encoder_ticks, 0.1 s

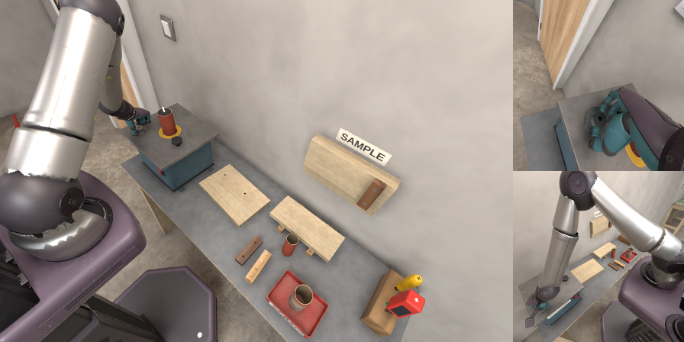R joints -31 59 26 98 59 -28 -62, 426 421 205, 0 0 -100, 82 57 0, 15, tips 17 26 106, 17 68 107, 6 44 63, -10 42 56, -22 41 51. Torso joints 834. Base. Camera 96 -393 876, 54 35 -76, 61 -79 7
1697,2722,2341,3168,2718,1734,1347,15,17,26,106,17,68,107,6,44,63,-10,42,56,-22,41,51,834,0,0,2048

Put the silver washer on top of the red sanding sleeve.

1686,2662,2330,3185,2817,1746,1295,0,17,32,105,18,62,106,6,45,62,-10,44,55,-21,41,51,835,0,0,2048
